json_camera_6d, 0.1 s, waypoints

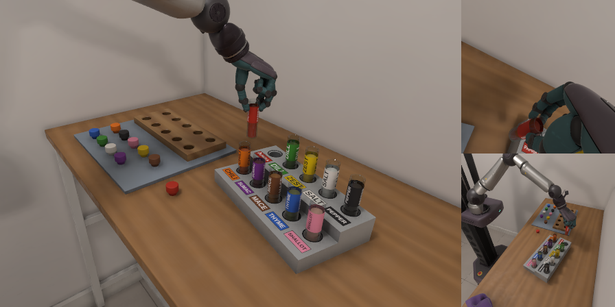R 53 -113 775, -2 88 48, 91 -18 38, 17, tips 15 31 124, 25 63 125, 6 63 125, -10 41 57, -22 41 51. Base. Camera 435, 2 -88 -48
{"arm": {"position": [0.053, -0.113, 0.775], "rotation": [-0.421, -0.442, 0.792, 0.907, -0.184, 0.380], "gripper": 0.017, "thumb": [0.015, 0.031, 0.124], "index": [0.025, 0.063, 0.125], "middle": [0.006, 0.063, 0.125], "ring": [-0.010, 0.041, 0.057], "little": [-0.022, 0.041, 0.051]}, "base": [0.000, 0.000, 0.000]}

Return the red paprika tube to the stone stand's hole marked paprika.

{"arm": {"position": [0.105, -0.084, 0.746], "rotation": [-0.384, -0.447, 0.808, 0.923, -0.166, 0.347], "gripper": 0.003, "thumb": [0.017, 0.052, 0.116], "index": [0.022, 0.050, 0.121], "middle": [0.005, 0.053, 0.120], "ring": [-0.010, 0.041, 0.058], "little": [-0.021, 0.041, 0.051]}, "base": [0.000, 0.000, 0.000]}
